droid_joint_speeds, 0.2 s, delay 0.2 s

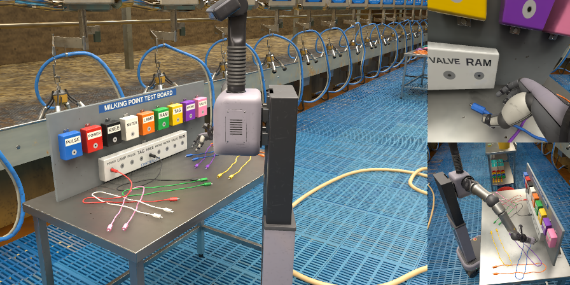R joints 143 83 -44 60 -102 38 103, 292 -660 843, 55 30 -78, 47 -88 0, 29, tips 13 11 105, 12 67 106, 5 37 62, -9 34 56. Torso joints 822. Base. Camera -14 1433 1530, 9 -95 -30, -100 -10 0

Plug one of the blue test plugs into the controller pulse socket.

[0.04, 0.14, 0.16, -0.04, -0.12, -0.07, -0.10, 0.70, -0.001, 0.023, 0.001, 0.000, -0.024, 0.000, 0.000, 0.000, 0.000, 0.000, 0.000, 0.000, 0.000, 0.000, 0.000, 0.00]
